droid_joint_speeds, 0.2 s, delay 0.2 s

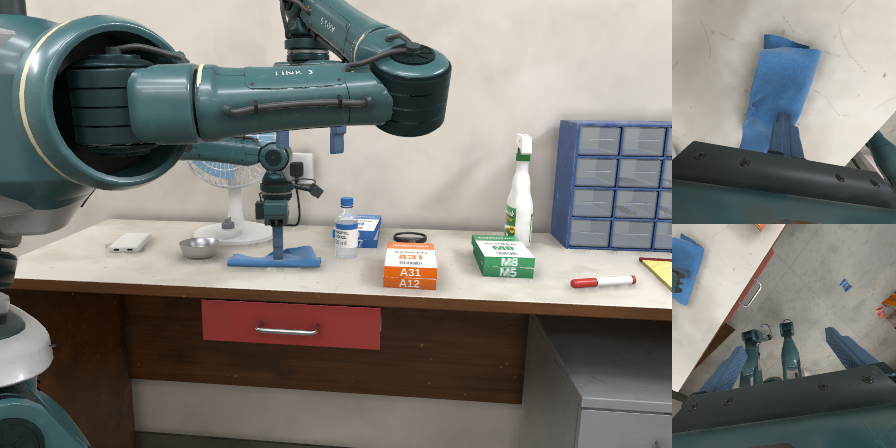R joints 92 43 -63 114 -76 115 -105, 380 -172 395, 0 0 -100, 0 -100 0, 110. L joints 75 20 -86 70 77 -83 6, 544 96 134, 0 -1 -100, -69 -72 0, 0. Torso joints 375. Base. Camera -247 -827 469, 71 67 -22, 69 -72 1

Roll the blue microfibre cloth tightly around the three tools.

[0.00, 0.00, 0.00, 0.00, 0.00, 0.00, 0.00, 0.00, -0.02, -0.01, -0.01, 0.09, -0.02, -0.01, 0.10, 1.00, 0.000, 0.000, 0.000, 0.00]
